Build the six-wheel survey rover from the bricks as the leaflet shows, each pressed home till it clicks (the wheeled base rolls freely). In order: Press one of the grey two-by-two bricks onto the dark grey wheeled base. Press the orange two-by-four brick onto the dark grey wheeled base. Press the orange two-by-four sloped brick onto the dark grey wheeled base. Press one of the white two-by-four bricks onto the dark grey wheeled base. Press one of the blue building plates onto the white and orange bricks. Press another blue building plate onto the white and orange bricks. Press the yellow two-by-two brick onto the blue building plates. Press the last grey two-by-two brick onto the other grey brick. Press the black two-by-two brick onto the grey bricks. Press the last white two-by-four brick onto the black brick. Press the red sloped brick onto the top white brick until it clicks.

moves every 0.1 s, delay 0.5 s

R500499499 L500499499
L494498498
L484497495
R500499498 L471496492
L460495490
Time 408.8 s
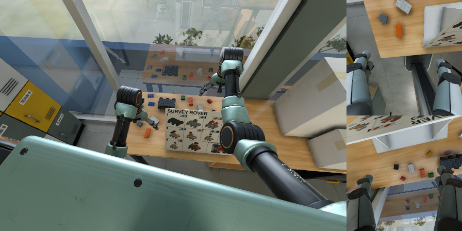C561 R555648363500600500403500523126t500425646i512574647m488574647e551599284 L461660324500600500597500477126t500575645i512426647m488426647e444628251

L455494489
L462494490
L476496493
L489497496
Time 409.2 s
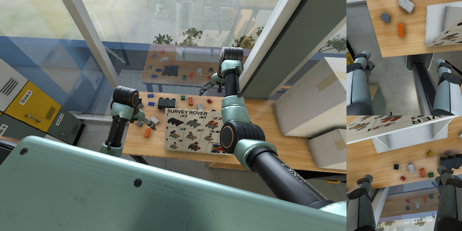C561 R555648363500600500403500523126t500425646i512574647m488574647e551599284 L457660323500600500597500477126t500575645i512426647m488426647e439628251

hold
hold
hold
hold
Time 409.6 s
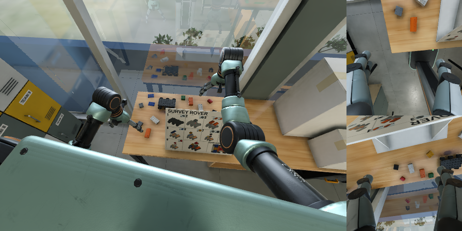C561 R556648363500600500403500523126t500425646i512574647m488574647e552599284 L442658320500600500597500477126t500575645i512426647m488426647e410620251

hold
L500499498
L500498497
hold
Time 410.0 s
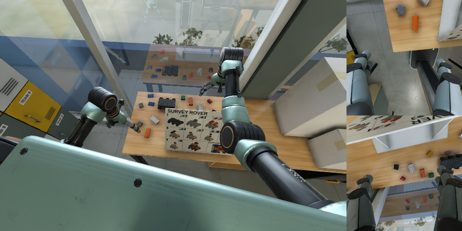C561 R556648363500600500403500523126t500425646i512574647m488574647e551599284 L440658319500600500597500477126t500575645i512426647m488426647e403617251

hold
L501499499
R501496499 L501496499
R501489499e501490501 L501489499e501492501
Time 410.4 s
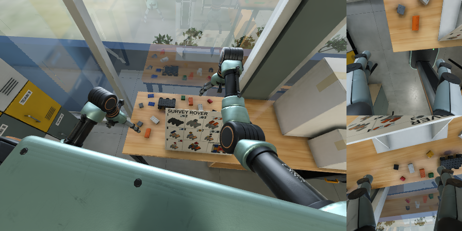C561 R556648363500600500403500523126t500425646i512574647m488574647e552599284 L440658319500600500597500477126t500575645i512426647m488426647e403617251

R501481499e501481501 L500481499e501483501
R500477498e501476501 L500477499e502478500
R500481497e501479500 L500481498e503481499
R501488498e501486501 L501488498e503488500
R501495499
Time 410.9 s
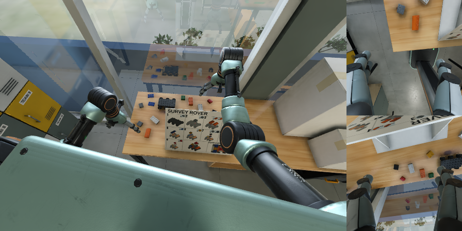C561 R556648363500600500403500523126t500425646i512574647m488574647e551599284 L440657319500600500597500477126t500575645i512426647m488426647e403616251

hold
hold
hold
hold
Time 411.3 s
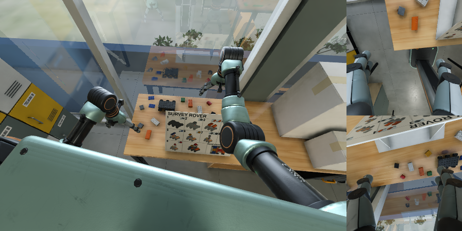C561 R555648363500600500403500523126t500425646i512574647m488574647e551598284 L440657319500600500597500477126t500575645i512426647m488426647e402615250

B502501496
B509504486
B518508471
B528511457
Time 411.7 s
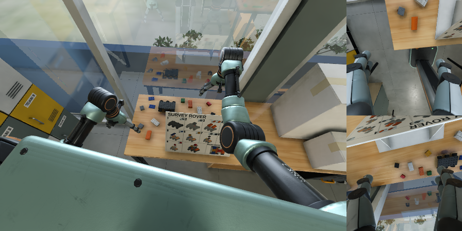C561 R556648363500600500403500523126t500425646i512574647m488574647e551599284 L440658319500600500597500477126t500575645i512426647m488426647e403617250

B535514445
B542516435
B546517427
B550518423
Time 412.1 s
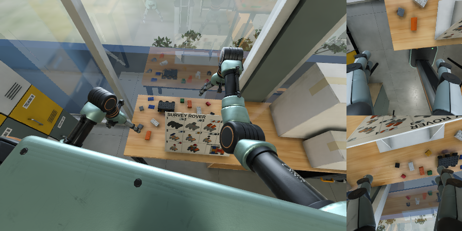C561 R556648363500600500403500523126t500425646i512574647m488574647e552599285 L440657319500600500597500477126t500575645i512426647m488426647e403617252

B550518422
B548518425
B544516429
B540515436
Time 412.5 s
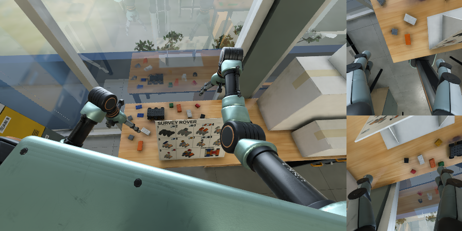C561 R556648363500600500403500523126t500425646i512574647m488574647e552599285 L440658319500600500597500477126t500575645i512426647m488426647e403617251

B534513446
B525510459
B517507472
B508503487
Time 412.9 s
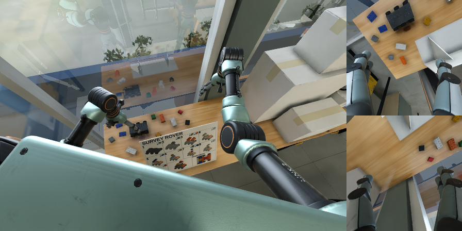C561 R556648363500600500403500523126t500425646i512574647m488574647e553599284 L440658319500600500597500477126t500575645i512426647m488426647e404617255

hold
hold
hold
hold
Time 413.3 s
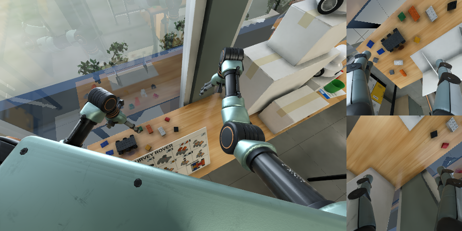C561 R556648362500600499403500523126t500425646i512574647m488574647e551599282 L440658318500600500597500477126t500575645i512426647m488426647e403616249

hold
hold
hold
hold
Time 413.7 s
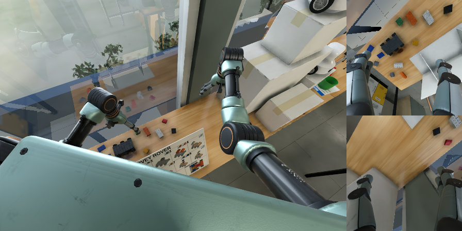C561 R555648362500600500403500523126t500425646i512574647m488574647e551599283 L440657318500600500597500477126t500575645i512426647m488426647e402616250

hold
hold
L496506491t500492500i500508500m500508500
L491515482t500488500i500512500m500512500
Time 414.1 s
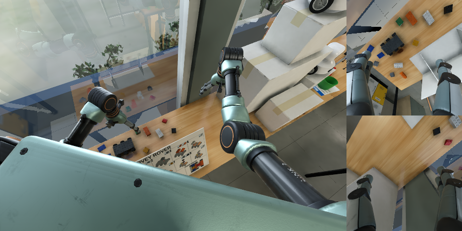C561 R556648363500600500403500523126t500425646i512574647m488574647e552599284 L440658319500600500597500477126t500575645i512426647m488426647e403617250

L483527467500498500500t500489500i500511500m500511500
L477535456500497500500t500491500i500511500m500511500
L473539450500495500500t500493500i500511500m500511500
L473540449501493500500t500494500i500511500m500511500
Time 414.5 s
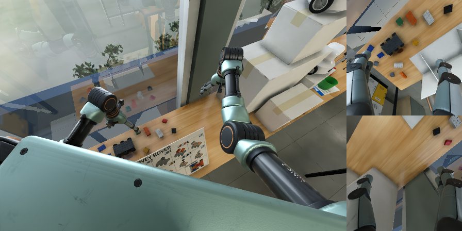C561 R556648363500600500403500523126t500425646i512574647m488574647e551599284 L440657319500600500597500477126t500575645i512426647m488426647e403616251

L474540450501493500500t500494500i500511500m500511500
L475540451500493500500t500494500i500511500m500511500
L475540452500493500500t500493500i500511500m500511500
L474540452500492500500t500492500i500511500m500511500
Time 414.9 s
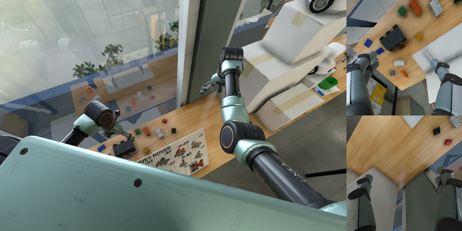C561 R555648363500600500403500523126t500425646i512574647m488574647e551599283 L433668307500600500598500479106t500563646i512439647m488439647e392608239

L473540450500492500500t500491500i500512500m500512500
L473540450500492500500t500491500i500506500m500506500
L474541450500493500500t500491500i500505500m500505500
L476541453500493500500t500491500i500504500m500504500
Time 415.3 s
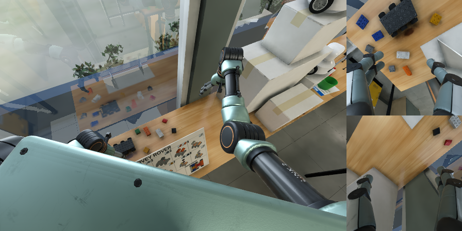C561 R556648363500600500403500523126t500425646i512574647m488574647e552599284 L423685287500600500599500489085t500555646i512452647m488452647e383594226

L483533467501495500500t500497500i500501500m500501500
L491522482501497500500t500493499i500508499m500508499
L497511493500498501500t500496500i500502500m500502500
Lt500495500i500501500m500501500
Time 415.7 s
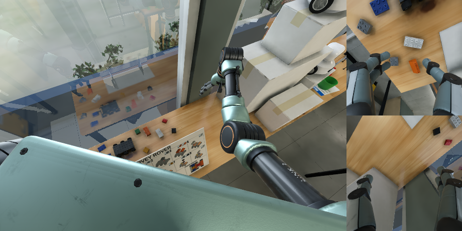C561 R556648363500600500403500523126t500425646i512574647m488574647e552599284 L412702267500600500600500500063t500545646i512465647m488465647e386590214

L501500500500500500500t500497500
L501499499
hold
L501499499
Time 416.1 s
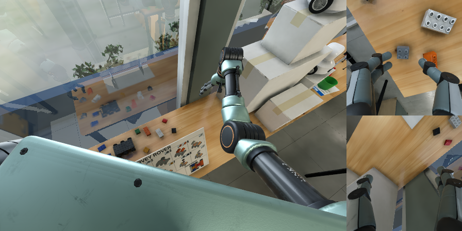C561 R556648363500600500403500523126t500425646i512574647m488574647e552599285 L404716254501600500600499507053t500538646i512468647m488468647e393593208

L500504501
L499510503500501500500
L500514502
L500515501t500495500i500505500m500505500
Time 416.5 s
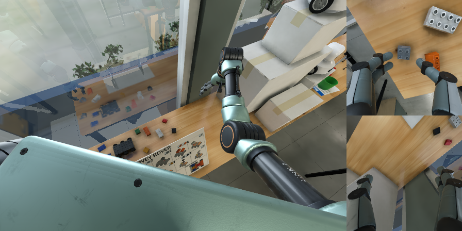C561 R556648363500600500403500523126t500425646i512574647m488574647e552599284 L404717253500600500600500508047t500533646i512469647m488469647e393594208

L501514500
L501510499t500495500i500505500m500505500
Lt500495500i500505500m500505500
Lt500495500i500505500m500505500
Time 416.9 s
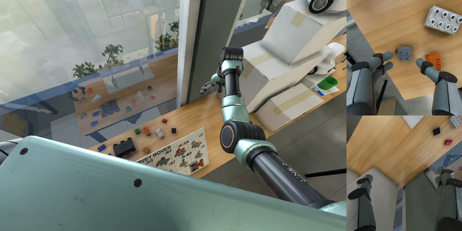C561 R556648363500600500403500523126t500425646i512574647m488574647e552599284 L404719254500600500600500508047t500533646i512469647m488469647e395596209

L500499499t500495500i500505500m500505500
Lt500495500i500505500m500505500
Lt500499500i500506500m500506500
Lt500494498i500504499m500504499
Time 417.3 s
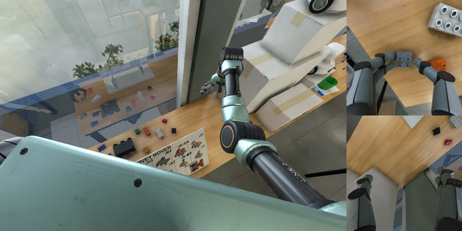C561 R556648363500600500403500523126t500425646i512574647m488574647e552599284 L404725254500600500600500507038t500528646i512473647m488473647e398600210

Lt500483494i500511496m500511496
Lt500473488i500518492m500518492
Lt500473488i500520492m500520492
Lt500473488i500521492m500521492
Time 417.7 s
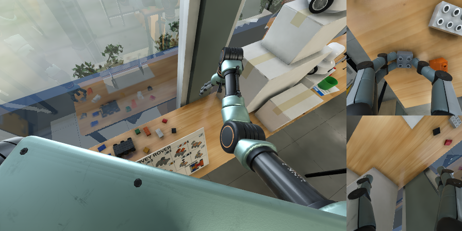C561 R556648363500600500403500523126t500425646i512574647m488574647e552599284 L404725254500600500600500507029t500524646i512478647m488478647e399601210

L501499500
L502499500
hold
hold
hold
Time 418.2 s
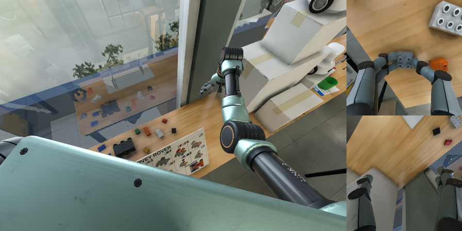C561 R556648363500600500403500523126t500425646i512574647m488574647e552599284 L404725254500600500600500507025t500522645i512479646m488479646e399601210

L500489499
L501479503
L507475519500498501500
L514477539500495501500
L519483553500492501500
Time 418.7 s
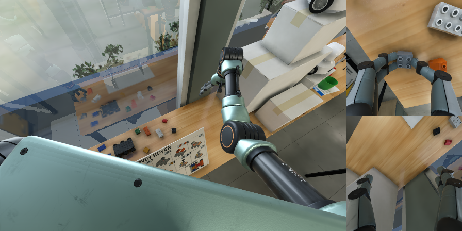C561 R556648363500600500403500523126t500425646i512574647m488574647e552599284 L404725254500600500600500507025t500522645i512479646m488479646e399601210

L519490557500490500500
L521493559500489500500
L520494557500489501500
L520494558500489501500
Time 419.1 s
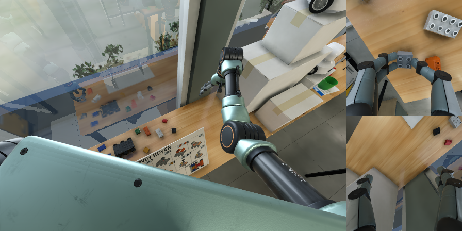C561 R556648363500600500403500523126t500425646i512574647m488574647e552599284 L404720255500600500600500507025t500522645i512479646m488479646e395597210

L520494558500488501500
L520495557500489501500
L520497555500489501500
L515501540500492500500
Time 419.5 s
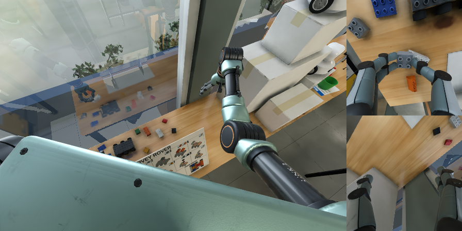C561 R556648363500600500403500523126t500425646i512574647m488574647e552599284 L412714280499600500598501521025t500522645i512479646m488479646e397606220

L508505521500495500500
L503505507
L501502500501499501500
hold
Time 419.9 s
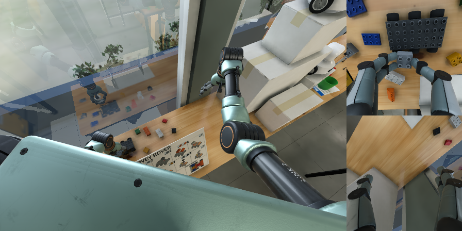C561 R556648363500600500403500523126t500425646i512574647m488574647e552599284 L420712304498600499593502537025t500522645i512479646m488479646e407617235

hold
L500501499501499499500
L499503499
L499504499
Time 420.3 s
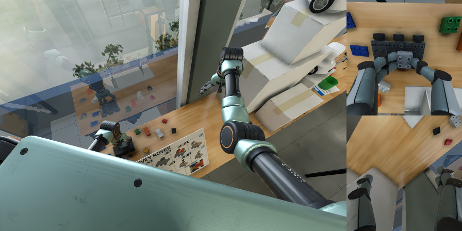C561 R555648363500600500403500523126t500425646i512574647m488574647e551599283 L423714315498600498590502544025t500522645i512479646m488479646e413622244

L500503499
L501503499
L501503499
L501505499
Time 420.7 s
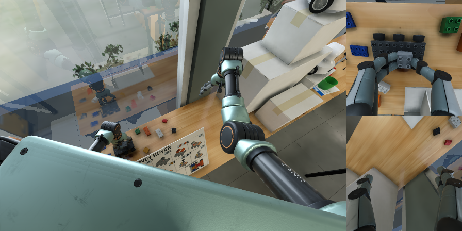C561 R555648363500600500403500523126t500425646i512574647m488574647e552599284 L423714316498600499589503545025t500522645i512479646m488479646e414622245

L500507499
L500508498
L499509498
L499508498
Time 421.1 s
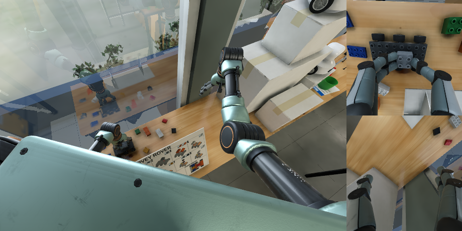C561 R556648363500600500403500523126t500425646i512574647m488574647e552599284 L423716315499600500589501545025t500522645i512479646m488479646e414622245

hold
hold
hold
hold
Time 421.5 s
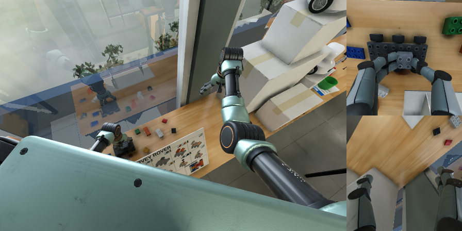C561 R555648363500600500403500523126t500425646i512574647m488574647e551599284 L423718316498600500589501545025t500522645i512479646m488479646e415623246

hold
L498505498
L498502498t500480492i500516495m500516495
L498500498t500493498i500506499m500506499
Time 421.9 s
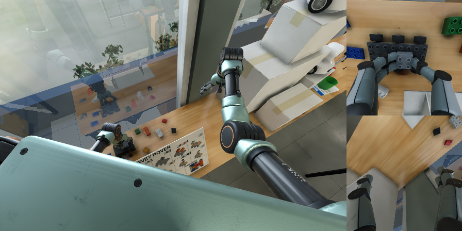C561 R555648363500600500403500523126t500425646i512574647m488574647e551599285 L423718317498600500589501545025t500522645i512479646m488479646e415623247

L499499498t500501500i500499500m500499500
L500498498t500502500i500498500m500498500
L500497499t500503500i500497500m500497500
L500491499t500503500i500496500m500496500
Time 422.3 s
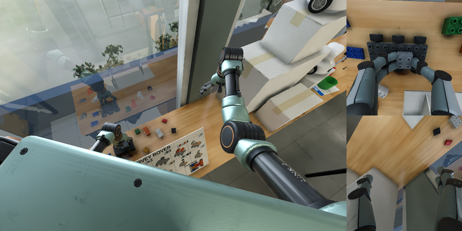C561 R555648363500600500403500523126t500425646i512574647m488574647e551599285 L423718317498600500589501545025t500522645i512479646m488479646e415623247

L501484500500501500500t500507500i500493500m500493500
L508478505500508500500t500505500
L517477513500517500500i500497500m500497500
L526485521500529500500t500509500i500491500m500491500
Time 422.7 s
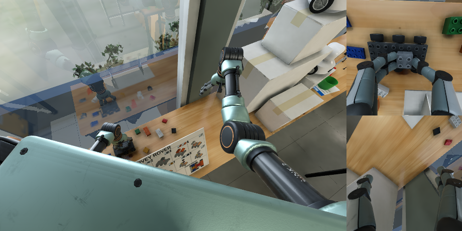C561 R556648363500600500403500523126t500425646i512574647m488574647e552599284 L423717316499600500589502546028t500524645i512478647m488478647e415623245

L531497526500538500500t500517500i500483500m500483500
L534504528500542499500t500517500i500483500m500483500
L533506528500543499500
L532507527500543500500
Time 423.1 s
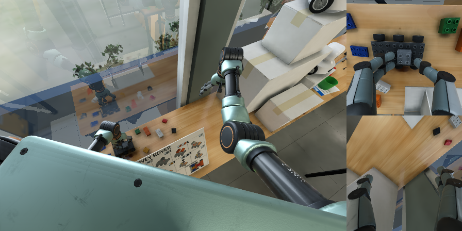C561 R556648363500600500403500523126t500425646i512574647m488574647e551599284 L424712316498600500591502542041t500530645i512472647m488472647e413622244

L532507527500543500500
L532508526500542500500
L531509526500541500500m500499500
L521510517500532500500
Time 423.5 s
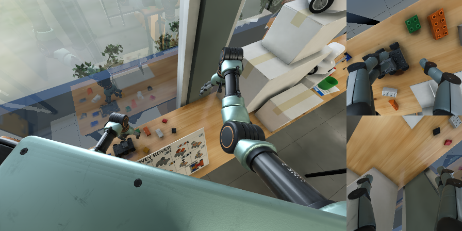C561 R556648363500600500403500523126t500425646i512574647m488574647e552599284 L434709325499600500600501502062t500541645i512461647m488461647e423625252

L511509509500522499500
L503506501500510500500
hold
L500499498501500500500
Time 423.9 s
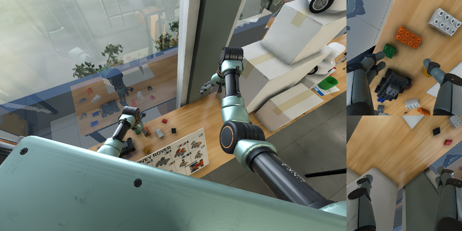C561 R555648363500600500403500523126t500425646i512574647m488574647e551599284 L447713337500600500583500445078t500548645i512453647m488453647e437627264

hold
hold
L500505500
L499511500
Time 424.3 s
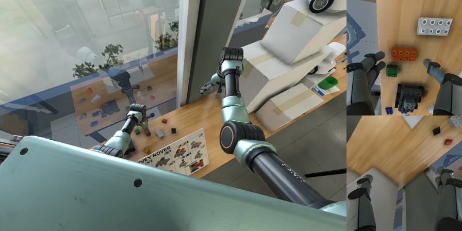C561 R555648363500600500403500523126t500425646i512574647m488574647e551599283 L454717343500600499554500416078t500548645i512453647m488453647e442625272

L500516500
L500517499t500496500i500504500m500504500
L500514499t500495500m500505500
L500510498i500505500
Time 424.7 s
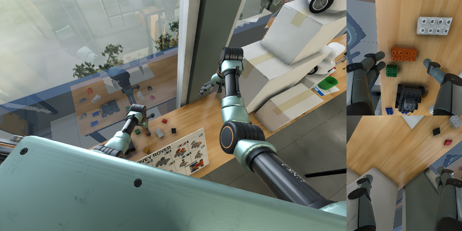C561 R555648363500600500403500523126t500425646i512574647m488574647e551599284 L454717343500600500554500416078t500548645i512453647m488453647e442625272

L501505499t500496500i500505500m500505500
Lt500495500i500505500m500505500
Li500505500m500505500
Lt500495500i500505500m500505500
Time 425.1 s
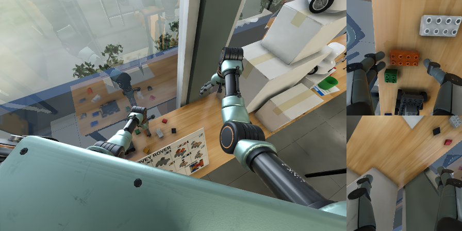C561 R555648363500600500403500523126t500425646i512574647m488574647e551599283 L454723344500600500554500416077t500548645i512454647m488453647e444624276

Lt500495500i500505500m500505500
Lt500499500i500500499m500501500
Lt500489499i500508499m500508499
Lt500477495i500517497m500517497
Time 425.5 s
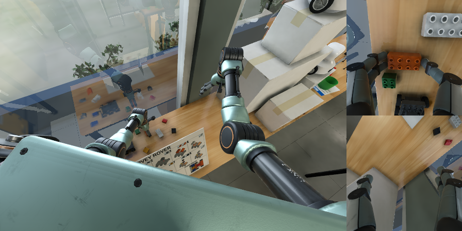C561 R555648363500600500403500523126t500425646i512574647m488574647e551599283 L454727343500600500554500416066t500542645i512459647m488459647e444623278

L500497499t500469491i500524495m500524495
L500488499
L498478498t500469491i500525494m500525494
L488470489500501500500t500470491
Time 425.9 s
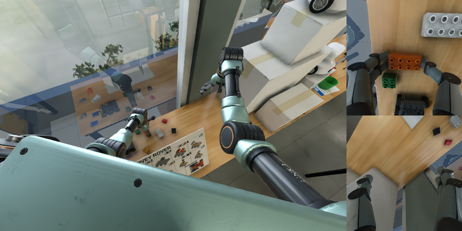C561 R555648363500600500403500523126t500425646i512574647m488574647e551599283 L454727344500600500554500416061t500540645i512462647m488462647e444623278

L477467480
L466473470500502500500
L458482464500503500500
L451490460500504500500
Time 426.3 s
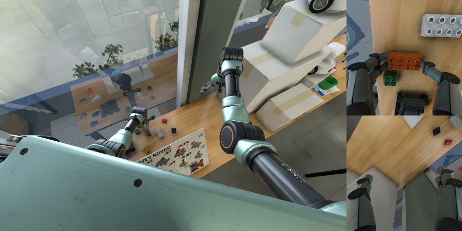C561 R555648363500600500403500523126t500425646i512574647m488574647e551599283 L454725344500600500554500416057t500537645i512463646m488463647e444624276

L450492460500503500500
L451494460500503500500
R501499499 L453495460500503500500
L463499468500503500500
